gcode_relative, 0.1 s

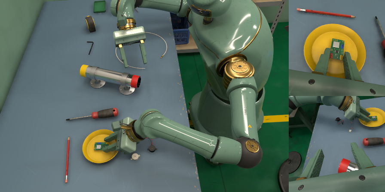R 560 146 173, -4 79 -62, 100 5 0, 60. L 711 368 21, 76 -17 -63, -23 -97 -1, 29. Camera 635 823 809, -9 -63 -77, -98 20 -5

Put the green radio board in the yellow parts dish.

T2 G91 G1 X0.0 Y0.0 Z0.0 A0.0 B0.0 C0.0 S19.2
